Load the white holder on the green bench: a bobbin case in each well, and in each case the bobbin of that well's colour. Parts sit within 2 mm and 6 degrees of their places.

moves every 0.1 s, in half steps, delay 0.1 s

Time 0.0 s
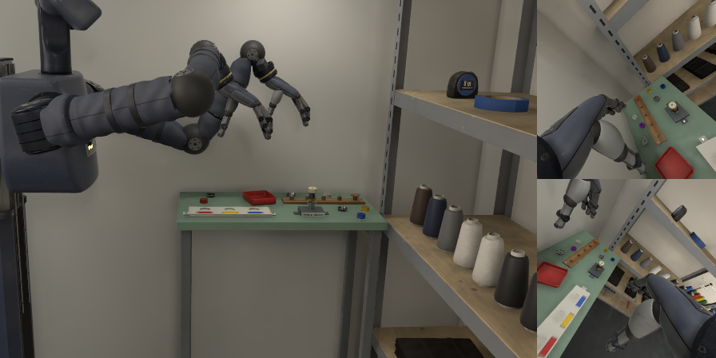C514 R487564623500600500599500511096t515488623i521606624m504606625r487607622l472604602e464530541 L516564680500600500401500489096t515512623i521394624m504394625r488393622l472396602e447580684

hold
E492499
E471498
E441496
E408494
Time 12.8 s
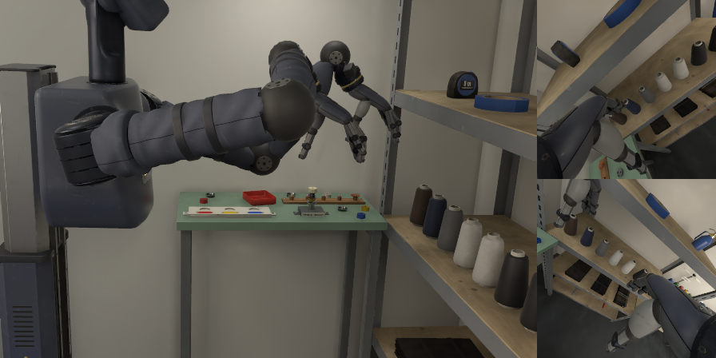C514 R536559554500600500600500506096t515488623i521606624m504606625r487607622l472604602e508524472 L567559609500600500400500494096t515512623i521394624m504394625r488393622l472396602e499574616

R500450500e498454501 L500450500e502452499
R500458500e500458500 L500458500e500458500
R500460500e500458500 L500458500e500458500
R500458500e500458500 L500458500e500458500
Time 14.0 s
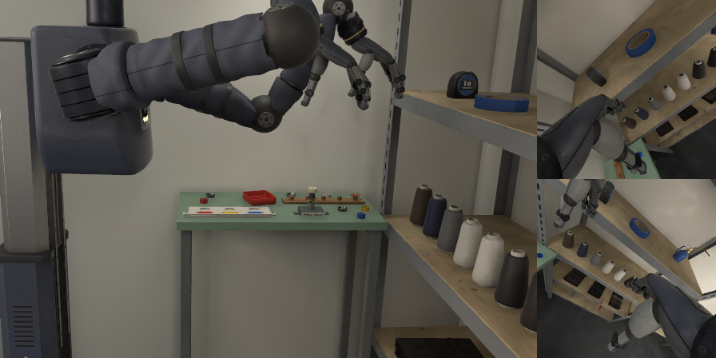C514 R536532553500600500600500506096t515488623i521606624m504606625r487607622l472604602e508498472 L567531608500600500400500494096t515512623i521394624m504394625r488393622l472396602e499548616

hold
hold
hold
hold
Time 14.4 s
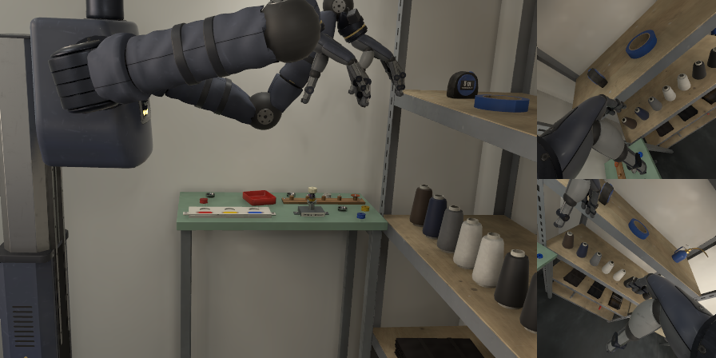C514 R536532553500600500600500506096t515488623i521606624m504606625r487607622l472604602e508498472 L567531609500600500400500494096t515512623i521394624m504394625r488393622l472396602e499548616

hold
Li499500500m500510500r500504501
Li497500500m500534493r500524499l501512505
Li495500500m501555471r501558481l504543504
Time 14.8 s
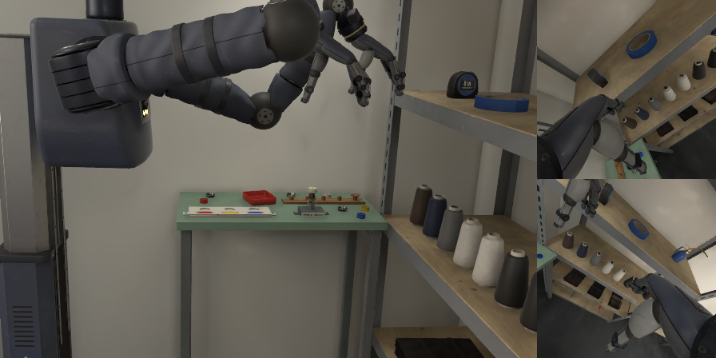C514 R536531553500600500600500506096t515488623i521606624m504606625r487607622l472604602e508498472 L567531609500600500400500494096t515512623i520394624m504400625r488396622l472396602e499548616

Li495500500m502548457r502559455l507562480
Lm502526462r503537450l505549456
Lr501510465l503521458
Lm500502493r501501486
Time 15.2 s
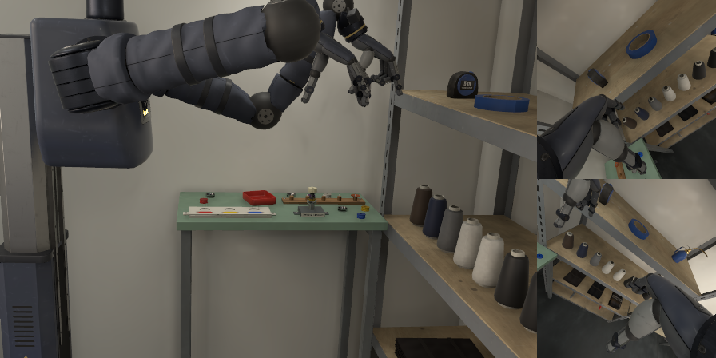C514 R536531553500600500600500506096t515488623i521606624m504606625r487607622l472604602e508498472 L567531609500600500400500494072t515512623i515395624m506456581r490460575l479462574e499548616

Lm500500495r500500495l501500495
Lt500499500i500502501m500500496l500499496
L498508507t500491502i500515502
L497522518t500487501i500517499e486514530
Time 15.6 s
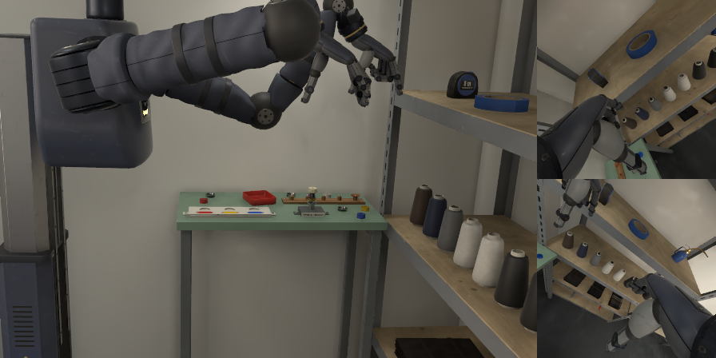C514 R536531553500600500600500506096t515488623i521606624m504606625r487607622l472604602e508498472 L567531609500600500400500494070t515511623i515396624m506456575r490460566l478461561e499548617

L495542534500502500500t500486499i500513496e475528545
L492558549500504500500t500489495i500510487
L492570558t500489489i501511485
L491576560500502500500t500489484i501510488
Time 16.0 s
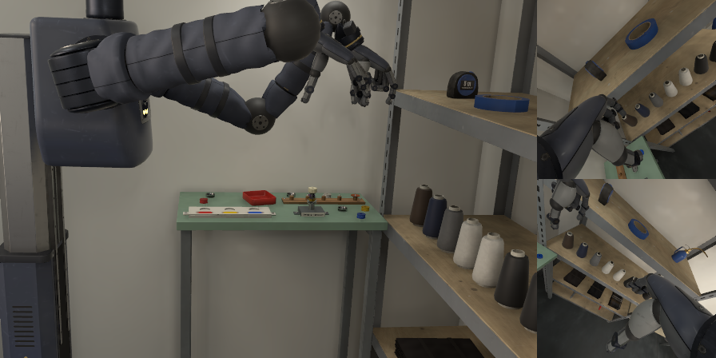C514 R536531554500600500600500506096t515488623i521606624m504606625r487607622l472604602e508498472 L566543618500600500400500496039t516492619i515420613m506456575r490460566l478461560e492556625

L491578560500504500500t501489487i501503494
L490578562t500495492i500502498
L491580563500504500500t500497498
L491580563i501504500
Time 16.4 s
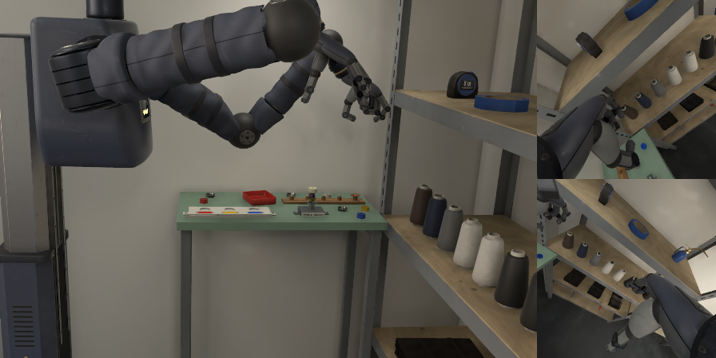C514 R536531553500600500600500506096t515488623i521606624m504606625r487607622l472604602e508498472 L564559630500600500400500498027t516482607i516424607m506456575r490460566l478461560e483567632

L490580562500502500500t500494499i501508498m500500498r500499498l501500498
L491582560500502500500t500498500i500502500m500500499r500499500l501500500
L491582560500504500500i499498501m500500501
L492582558t500502500m500500501r500500501
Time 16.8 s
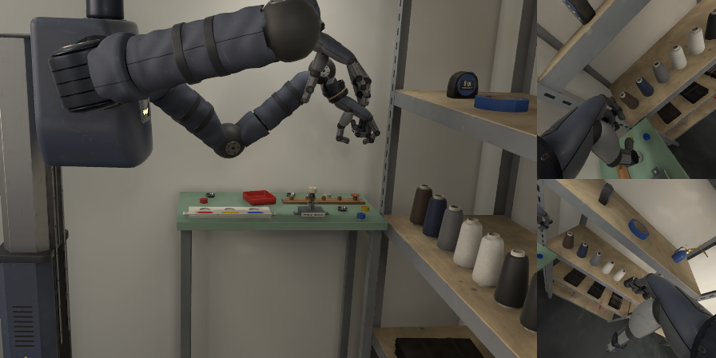C514 R536531553500600500600500506096t515488623i521606624m504606625r487607622l472604602e508498472 L562576644499600500400499501021t516479606i517429607m506456573r490460566l479460559e473573637

L492582558502502499500
L492584558502504499500i500499500
L492584558
L492584555500502500500
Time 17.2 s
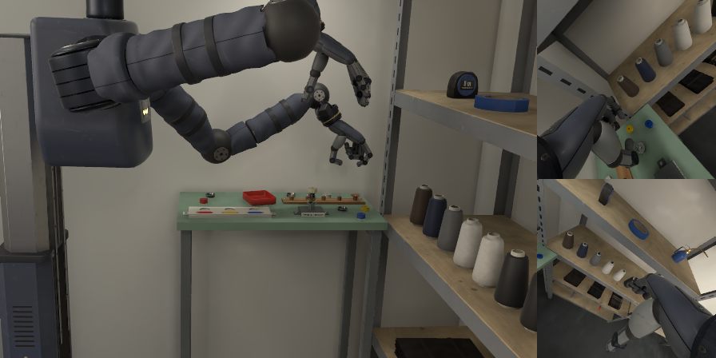C514 R536531553500600500600500506096t515488623i521606624m504606625r487607622l472604602e508498472 L560595656500600500400500503025t516481606i516426608m506456574r490460566l479460560e466577641

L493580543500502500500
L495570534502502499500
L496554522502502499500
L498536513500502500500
